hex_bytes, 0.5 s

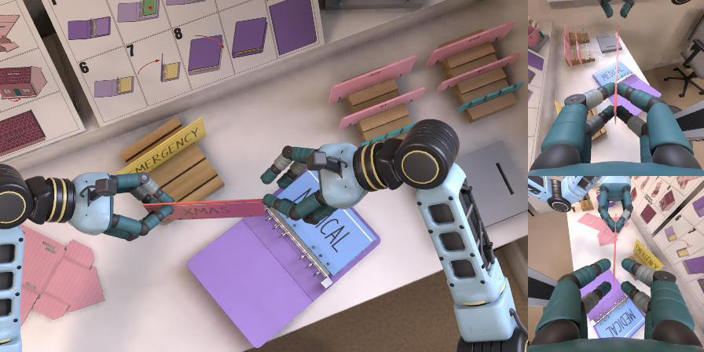R 27 1006 254, -79 61 -6, -7 1 100, 13, tips 19 -14 131, 19 15 132, -19 15 131, -19 -15 131. L -145 1063 242, 83 55 5, 7 -1 -100, 0, tips 19 6 130, 19 -6 131, -19 -6 130, -19 5 130. Base. Camera 1310, 1 96 26, 100 -1 0

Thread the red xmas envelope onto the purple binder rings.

7D17E59007E2800835E28800800800800800800800800800800800800800800800800800800FFF800800800800800800800800800800800800800800800
